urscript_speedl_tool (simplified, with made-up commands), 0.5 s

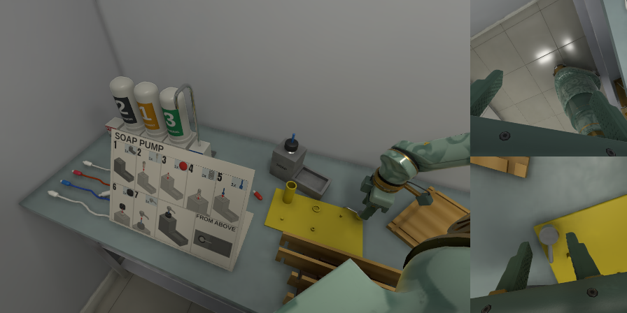R 387 591 360, 0 100 0, -47 0 -88, 44. L -556 294 112, 0 100 0, 87 0 49, 110. Base. Camera 655, 0 72 70, 100 0 0

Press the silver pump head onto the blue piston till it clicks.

right: speedl(in_tool([-0.002, 0.001, 0.036, 0.00, 0.00, 0.00]), a=5)
right: rq_move(153)
left: speedl(in_tool([0.000, 0.000, 0.000, 0.00, 0.00, 0.00]), a=5)
left: rq_move(0)
set_base([0.000, 0.000, 0.000])
